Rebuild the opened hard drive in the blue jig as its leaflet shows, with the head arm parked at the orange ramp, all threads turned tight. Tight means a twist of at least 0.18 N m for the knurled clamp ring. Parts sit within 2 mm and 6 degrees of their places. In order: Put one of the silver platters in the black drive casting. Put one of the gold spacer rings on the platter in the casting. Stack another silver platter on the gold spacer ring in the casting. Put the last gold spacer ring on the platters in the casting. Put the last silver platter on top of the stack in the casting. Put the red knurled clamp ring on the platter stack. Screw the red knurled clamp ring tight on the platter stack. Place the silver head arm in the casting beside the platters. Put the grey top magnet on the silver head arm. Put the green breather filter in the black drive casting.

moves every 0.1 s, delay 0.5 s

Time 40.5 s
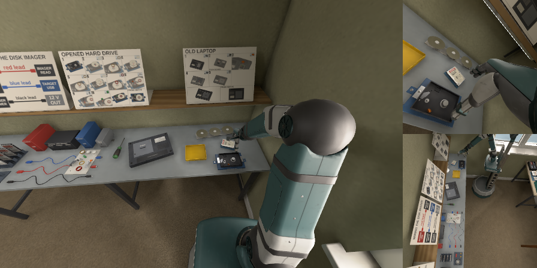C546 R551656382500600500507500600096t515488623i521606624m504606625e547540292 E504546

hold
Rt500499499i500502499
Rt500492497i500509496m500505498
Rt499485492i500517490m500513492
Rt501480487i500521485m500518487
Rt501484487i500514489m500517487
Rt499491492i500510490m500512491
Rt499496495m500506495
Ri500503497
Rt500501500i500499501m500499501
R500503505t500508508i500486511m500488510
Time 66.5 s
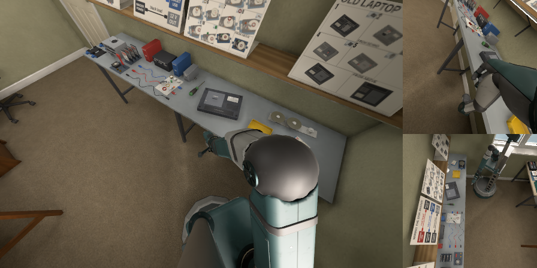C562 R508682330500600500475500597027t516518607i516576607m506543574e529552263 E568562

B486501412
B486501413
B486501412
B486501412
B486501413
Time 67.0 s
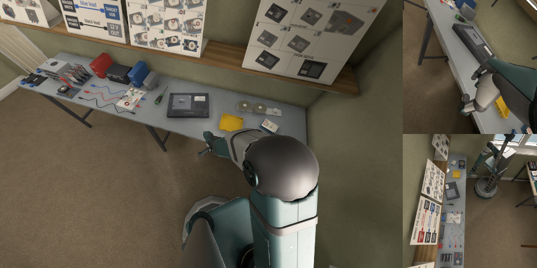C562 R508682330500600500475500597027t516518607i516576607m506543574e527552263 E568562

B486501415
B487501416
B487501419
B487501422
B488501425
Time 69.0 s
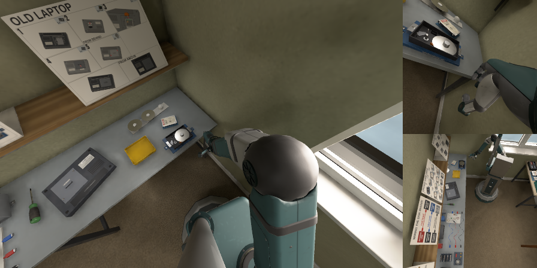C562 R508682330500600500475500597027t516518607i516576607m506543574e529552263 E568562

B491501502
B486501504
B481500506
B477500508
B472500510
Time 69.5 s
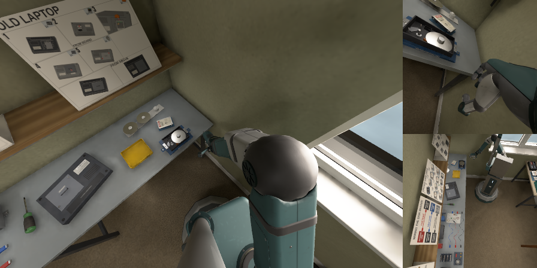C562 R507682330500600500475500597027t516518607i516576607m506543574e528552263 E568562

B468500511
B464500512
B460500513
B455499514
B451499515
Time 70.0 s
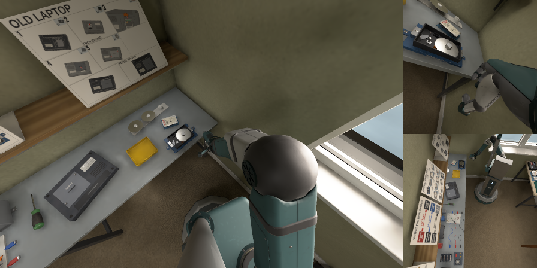C562 R507682330500600500475500597027t516518607i516576607m506543574e528552263 E568562

B448499514
B445499514
B441499515
B438498515
B436498515
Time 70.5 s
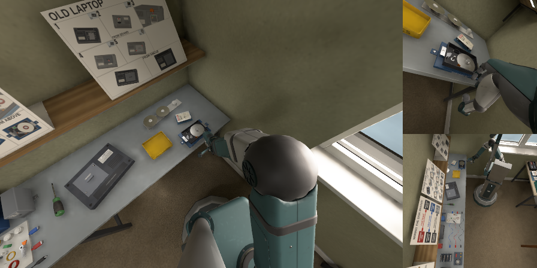C562 R507682330500600500475500597027t516518607i516576607m506543574e529552263 E568562

B434498514
B431498513
B429498513
B426498512
B425499513
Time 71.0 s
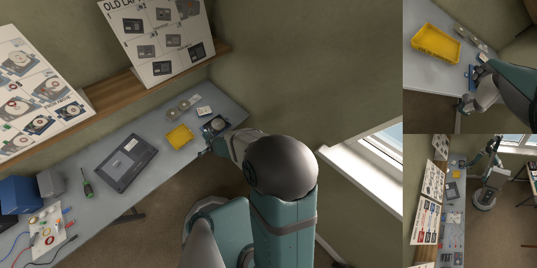C562 R507682330500600500475500597027t516518607i516576607m506543574e532552264 E568562

B425499513
B424498514
B422498515
B422499513
B422499513
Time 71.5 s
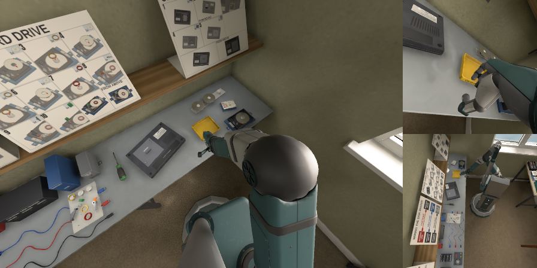C562 R508682330500600500475500597027t516518607i516576607m506543574e529552263 E568562

B423499515
B423498515
B423499514
B425499513
B426499514
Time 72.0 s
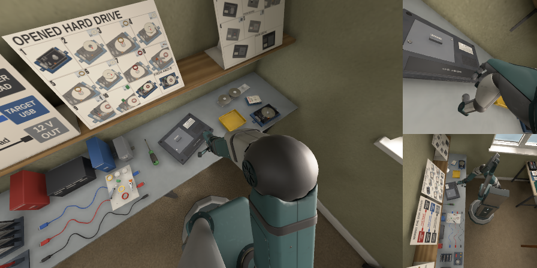C562 R508682330500600500475500597027t516518607i516576607m506543574e529552263 E568562

B428499515
B430499513
B432499513
B434499512
B436499512
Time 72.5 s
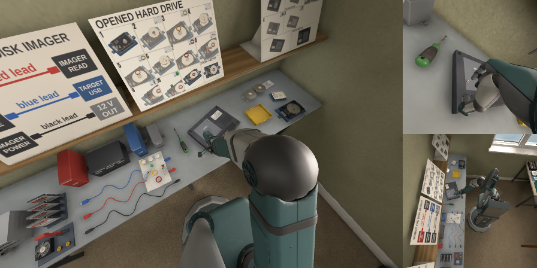C562 R508682330500600500475500597027t516518607i516576607m506543574e529552263 E568562

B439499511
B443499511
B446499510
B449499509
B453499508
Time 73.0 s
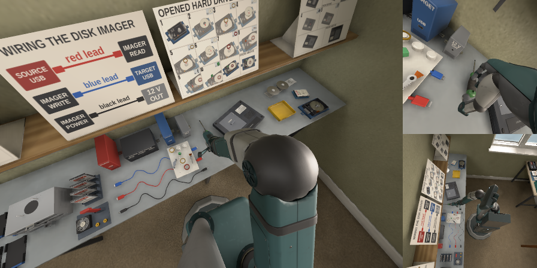C562 R508682330500600500475500597027t516518607i516576607m506543574e529552263 E568562

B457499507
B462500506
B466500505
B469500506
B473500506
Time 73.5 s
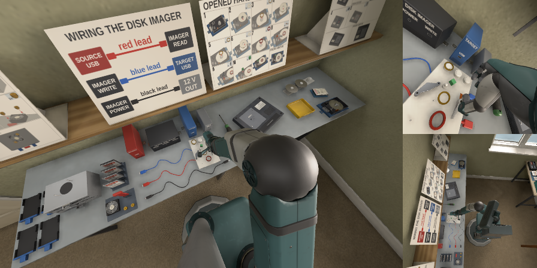C562 R508682330500600500475500597027t516518607i516576607m506543574e529552263 E568562

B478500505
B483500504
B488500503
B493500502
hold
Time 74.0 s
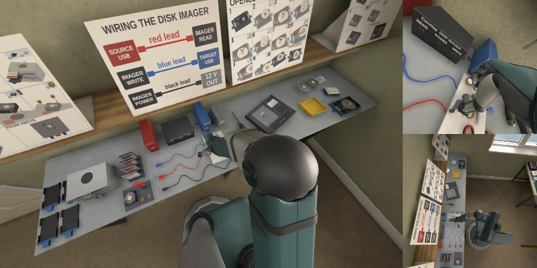C562 R508682330500600500475500597027t516518607i516576607m506543574e529552263 E568562

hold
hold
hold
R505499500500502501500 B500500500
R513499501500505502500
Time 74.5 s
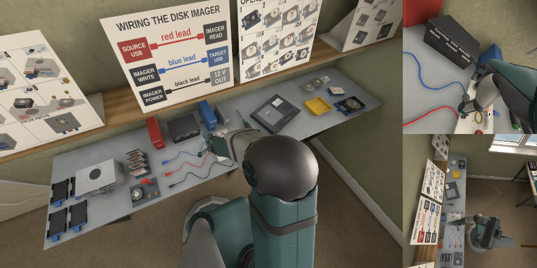C562 R508682330500600500475500597027t516518607i516576607m506543574e529552263 E568562

R522499502500510503500
R529499502500513505500
R534503503500515505500
R535510503499515505500
R535517503500515505500
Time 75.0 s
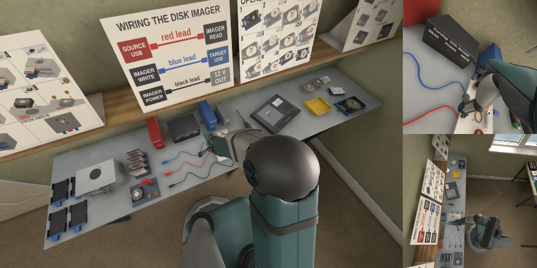C562 R510682330499600500479500598027t516518607i516576607m506543574e530552263 E568562

R533521502500514505500
R527519501500511504500
R519513501501508503500
R510506501
R504502500500501500500
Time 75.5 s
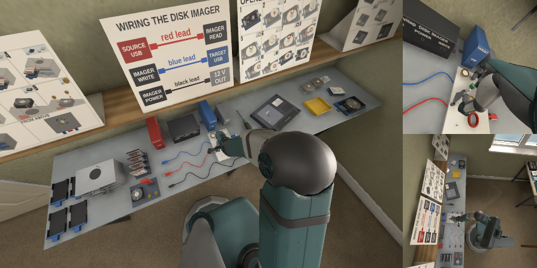C562 R526686332489599501504500600028t516518607i516576607m506543574e537554266 E568562

hold
hold
R501502500
R501505500
R502509501
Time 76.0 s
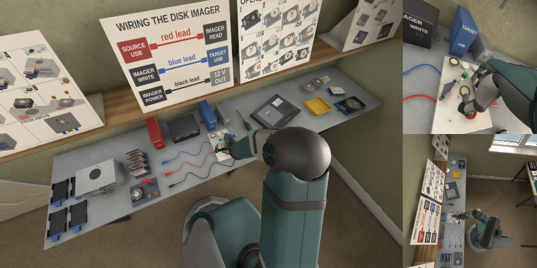C562 R533692332485599503517500599028t516518607i516576607m506543574e541558270 E568562

R502511501
R501511500
R500509500
R500506500
R500505500
hold
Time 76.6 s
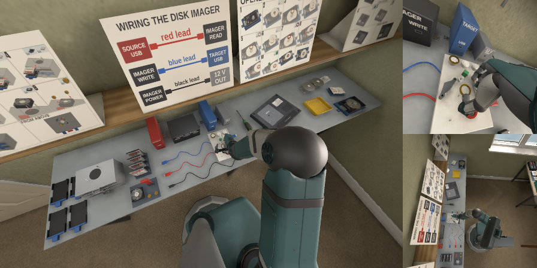C562 R534695333485599502517500599028t516518607i516576607m506543574e542561273 E568562

hold
hold
R500500499t501505500i501495501
hold
Ri501495500
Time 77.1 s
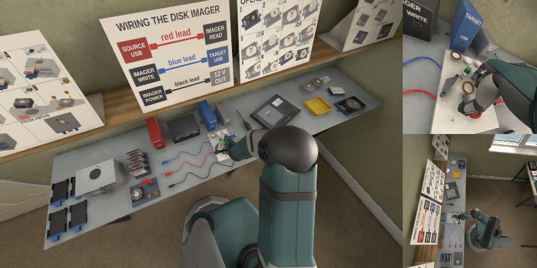C562 R534699333485599503517500599027t516518607i516576607m506543574e542563275 E568562

R500500500t500502500i500495500
Ri500495500
Rt500501500i500495500
Rt501503500i501495500
Rt501504500i501495500
Rt500501499i500498499
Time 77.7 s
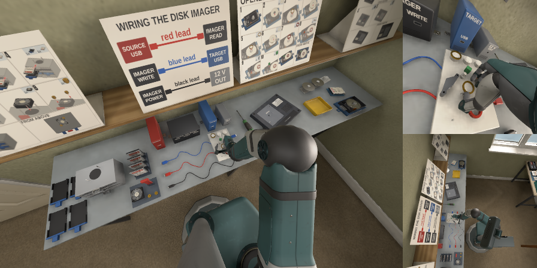C562 R534698333485599503517500599019t517523607i517570608m506544574e542563274 E568562

Rt500503498i501496497m500500498
Rm500500497
Rm500500497
Rm500500497
Rm500500497
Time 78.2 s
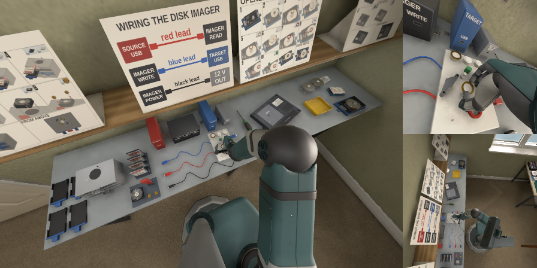C562 R534698333485599503517500599016t517524607i518566609m506544574e542563274 E568562

hold
Rm500500497
hold
Rm500500497
hold
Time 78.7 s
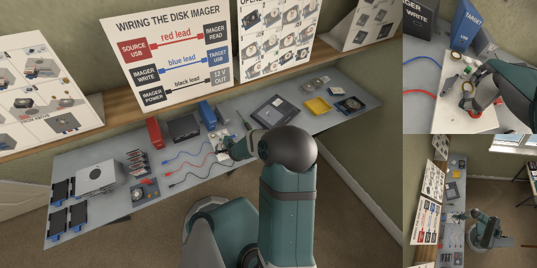C562 R534698333485599503517500599016t517524607i518567608m506544570e542563274 E568562

hold
R500496500m500501499
R500491500
R500485500
R502480500500501500500
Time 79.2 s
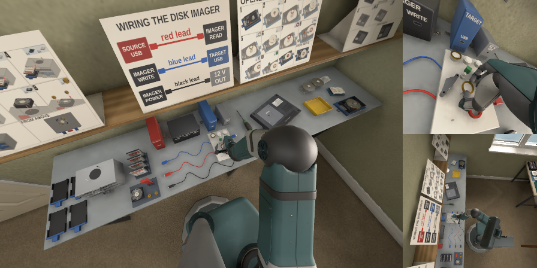C562 R534698333485599503517500599016t517524607i518567608m506544566e542563274 E568562

R511479501500503500500
R522481502500505500500
R535485504500508500500
R546488506500510500500
R552491506500511500500
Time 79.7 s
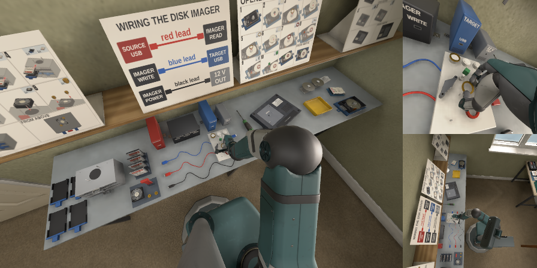C562 R534694333485599503517500599017t517524607i518567608m506545565e542559271 E568562

R554493506500511500500
R555496506500511500500
R555500505500511499500
R554503505500510499500
R551503505500509499500
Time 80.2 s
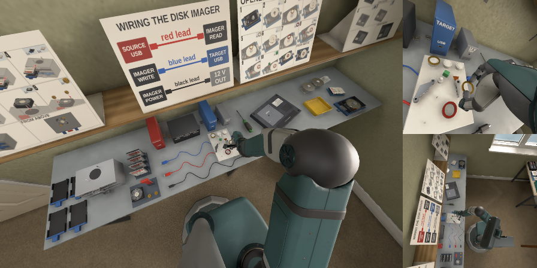C562 R550686335485599505530500596017t517524607i518567608m506545565e551554267 E568562

R541503504500507500500
R529502502500505500500
R516501500
hold
hold
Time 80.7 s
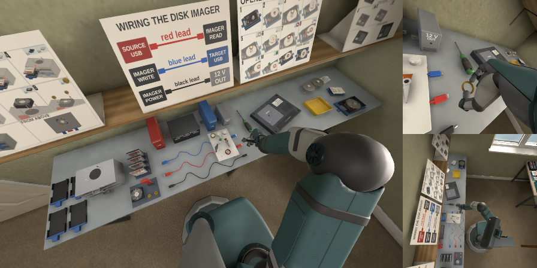C562 R580685339487599507549500587017t517524607i518567608m506545565e563557266 E568562

hold
hold
R500500500500500500500
B503500500
B508500500
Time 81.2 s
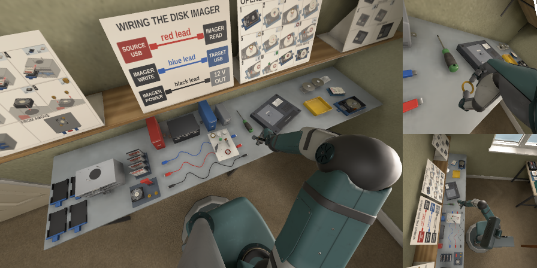C562 R588686339487599508553500585017t517524607i518567608m506545565e567559267 E568562

R501500500 B514500500
B519500500
B525500500
B531500500
B537500500
B541500500
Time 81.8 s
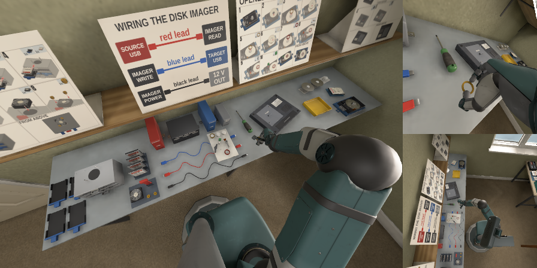C562 R588686339487599508553500585017t517524607i518567608m506545565e566559266 E568562

B546500500
B551500499
B555500499
B559500499
B562500500
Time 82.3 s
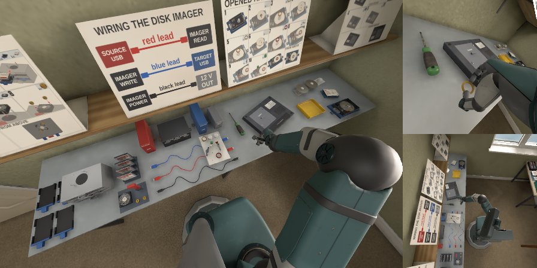C562 R588686339487599508553500585017t517524607i518567608m506545565e567559267 E568562

B566500500
B569500499
B571500499
B572500499
B574500499
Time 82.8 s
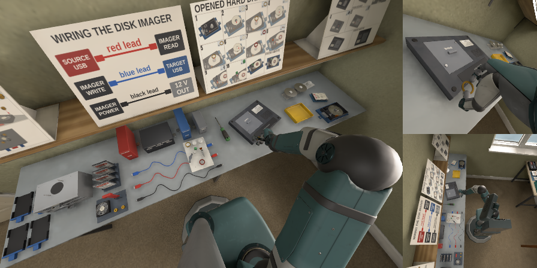C562 R588686339487599508553500585017t517524607i518567608m506545565e567559267 E568562

B576500499
B576500499
B576500499
B577500499
B576500499
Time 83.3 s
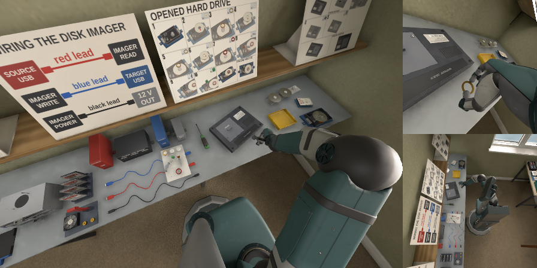C562 R588686339487599508553500585017t517524607i518567608m506545565e567559267 E568562

B574500499
B572500499
B570500499
B568500500
B565500500
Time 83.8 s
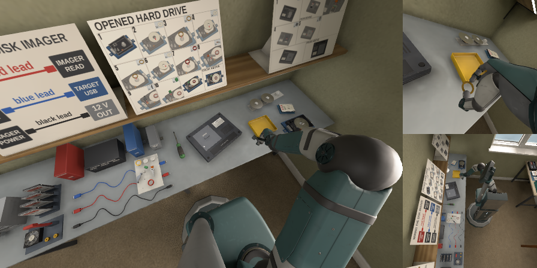C562 R588686339487599508553500585017t517524607i518567608m506545565e563559265 E568562

B562500499
B558500499
B554500499
B549500500
B545500500
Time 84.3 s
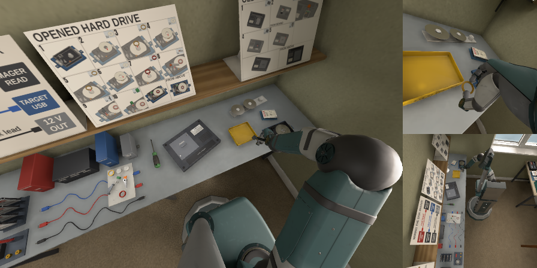C562 R588686339487599508553500585017t517524607i518567608m506545565e567559267 E568562

B540500500
B535500499
B530500499
B524500500
B518500500
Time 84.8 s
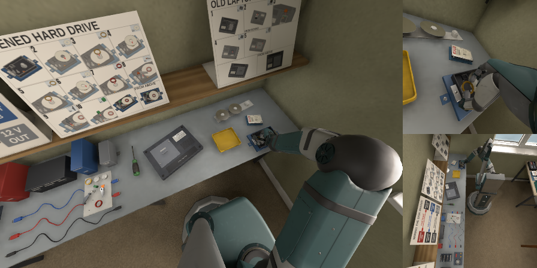C562 R588686339487599508553500585017t517524607i518567608m506545565e567559267 E568562

B512500500
B507500500
hold
hold
hold
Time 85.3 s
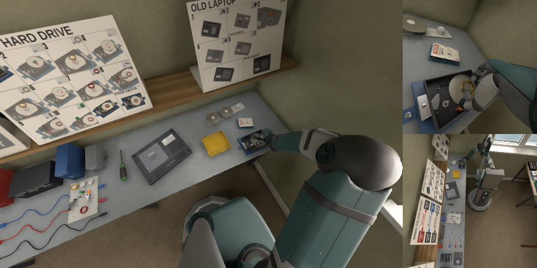C562 R588686339487599508553500585017t517524607i518567608m506545565e566559266 E568562

R500502501
R500506502
R500510504499499500500
R500512504
R500512503
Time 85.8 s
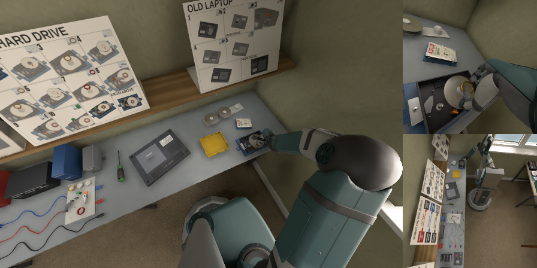C562 R588686339487599508553500585017t517524607i518567608m506545565e567559267 E568562

R500510502
R499508501
R500505501
hold
hold
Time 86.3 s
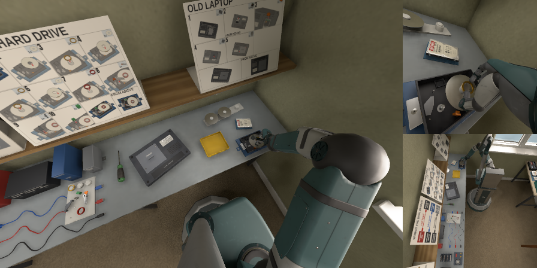C562 R588691341487599507552501585017t517524607i518567608m506545565e567563270 E568562

hold
hold
hold
R501500499
hold
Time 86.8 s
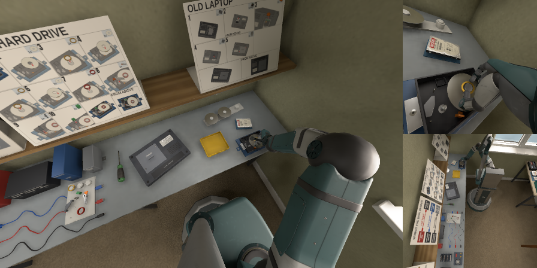C562 R588693341487599507552501585017t517525607i518567608m506545565e568564271 E568562

hold
hold
hold
R501499499
hold
hold
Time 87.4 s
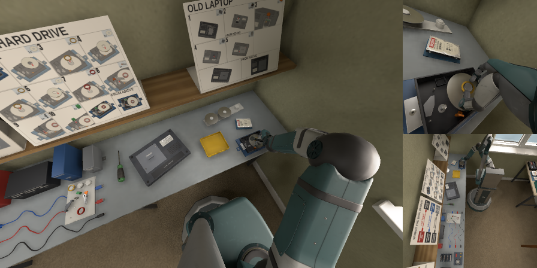C562 R588693341487599507552501585017t518524607i518567608m506545565e568564271 E568562

hold
Rt499501499i500498499
Rt501500500i500499500
Rt500498500i500502500
Rt500495501i500504500
Rt498492501i499510500m500499502
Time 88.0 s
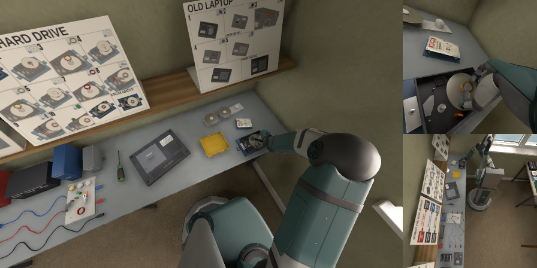C562 R588693341487599507552501585016t518525607i518567608m506545565e568564271 E568562

Rt498494500m500499505
Rm500500506
Ri499502499m500500506
Rm500500504
Ri499500500m500500503
